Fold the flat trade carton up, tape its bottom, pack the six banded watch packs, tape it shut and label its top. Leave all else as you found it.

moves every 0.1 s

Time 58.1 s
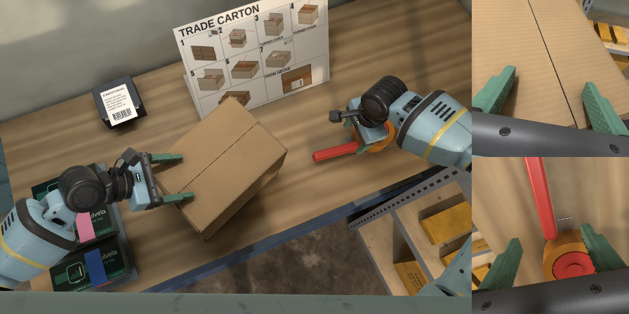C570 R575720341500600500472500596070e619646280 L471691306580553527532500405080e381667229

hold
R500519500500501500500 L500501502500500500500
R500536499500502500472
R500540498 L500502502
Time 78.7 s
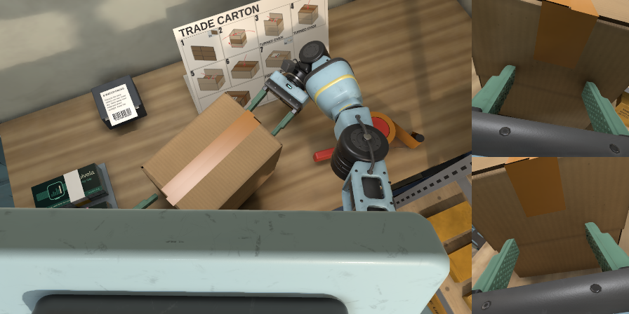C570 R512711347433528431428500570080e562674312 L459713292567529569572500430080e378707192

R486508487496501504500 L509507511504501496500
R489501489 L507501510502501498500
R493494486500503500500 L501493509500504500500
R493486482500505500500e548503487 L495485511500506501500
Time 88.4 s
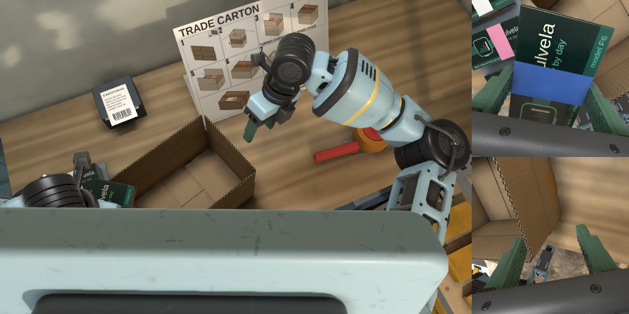C570 R510684329475595479572533561060e589657308 L436680283497599510599504485080e370640236

L545498542504472499500
L545499543504473499500e546490540
L545500543504473499500
L545499543504473499500
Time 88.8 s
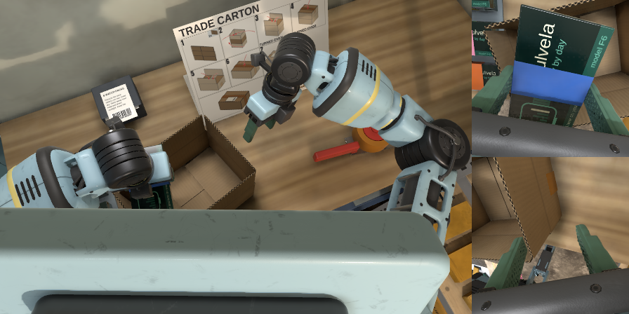C570 R510684329475595479572533561060e589656307 L455680302493599512596504527080e391636254

L545499543504473499500
L545499543504472499500
L542500540504474499500
L526500525503484499500e537496510
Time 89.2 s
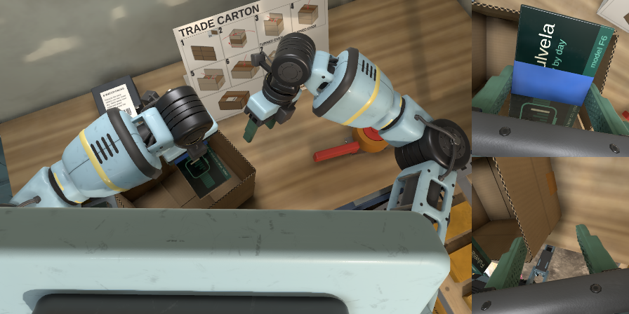C570 R510684329475595479572533561060e589656307 L474679319488598513579501562080e417635265

hold
hold
hold
hold
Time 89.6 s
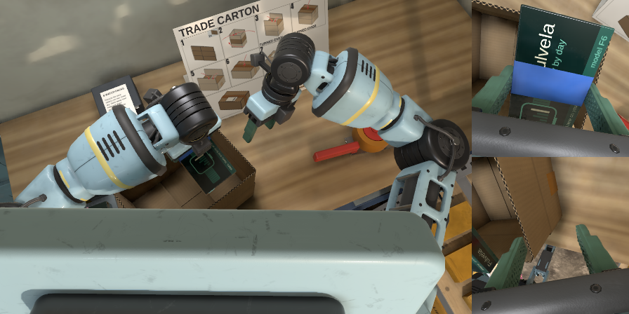C570 R510684329475595479572533561060e589657308 L474679320489598514578500563080e419634266

hold
L501500501
hold
L500500501
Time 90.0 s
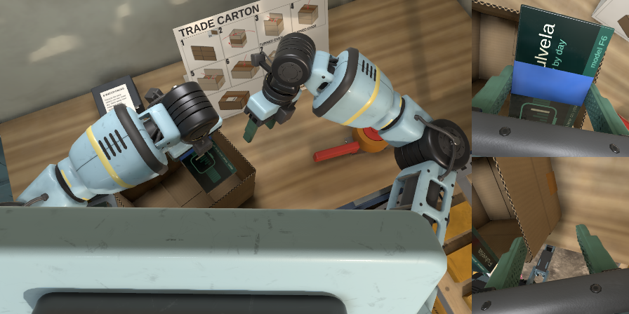C570 R510684329475595479572533561060e589657308 L474679320489598514578500563080e420634266

hold
hold
hold
L502514498
L503528496
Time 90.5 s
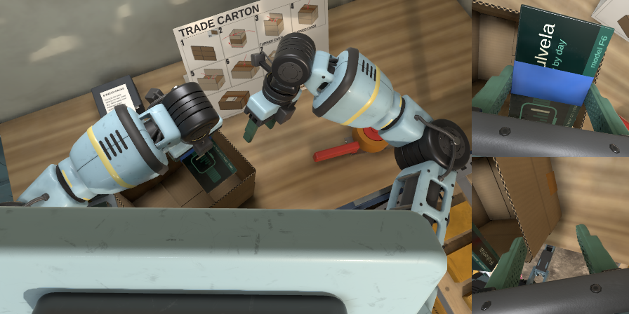C570 R510684329475595479572533561060e589657308 L474680320489598514578500563080e420636266

L504532494499500499500
L505528494498500499500
L504531496496500497500
L502535498493500494500e498521500
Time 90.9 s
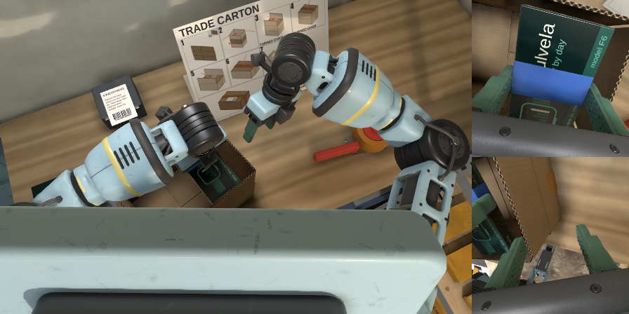C570 R510684329475595479572533561060e589657308 L476694318490599512578500563080e419644267

L499542500492500493500e498525500
L499547501492500493500e499529499
L499551501495500496500
L500549501498500498500
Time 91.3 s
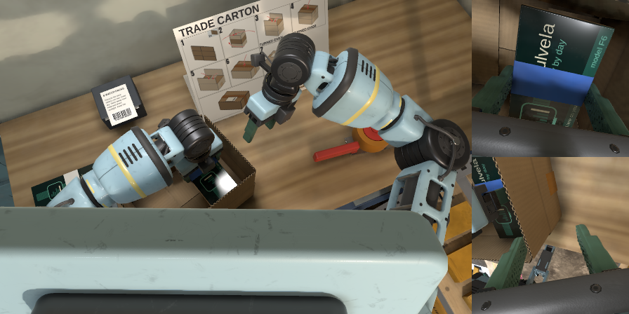C570 R510685329475595479572533561060e589657308 L476716318499600500578500563080e419656267

L501550500
L500549500
L500537500
L500523500501500500518e504509499
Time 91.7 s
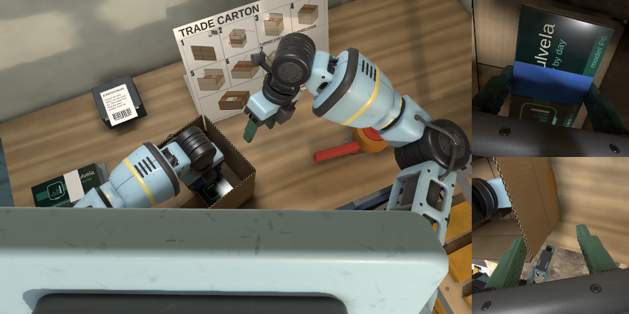C570 R510684329475595479572533561060e589657308 L476736318500600499578500563080e421668265

L500510500
hold
hold
L500496500
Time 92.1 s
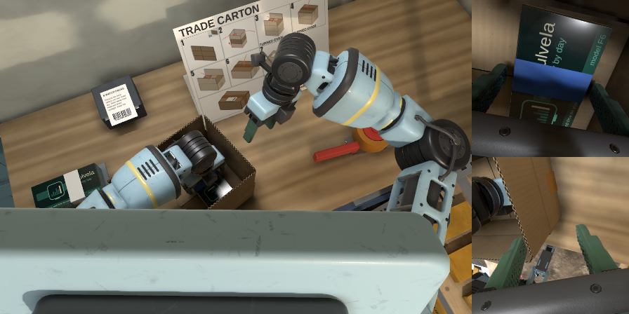C570 R510684329475595479572533561060e589656307 L476739318500600500578500563098e422668265

L500472500
L500447500
L499435500e493464505
L499435498499501501500e496463504
